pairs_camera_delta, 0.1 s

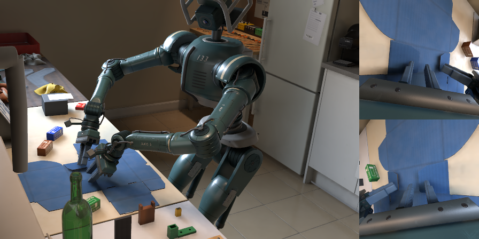R -369 162 1677, -16 96 -24, -57 11 82, 28. L -318 201 1589, -61 62 49, -28 -75 60, 28. Base. Camera 1602, 6 -92 -38

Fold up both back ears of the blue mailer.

R: position x=+1 y=+4 z=+0 rotation rx=+0.1 ry=+0.1 rz=-0.3 grip=+1 | L: position x=+0 y=+2 z=+2 rotation rx=+0.5 ry=+0.0 rz=+0.0 | base forward=+0 left=+0 turn_left=+0.0
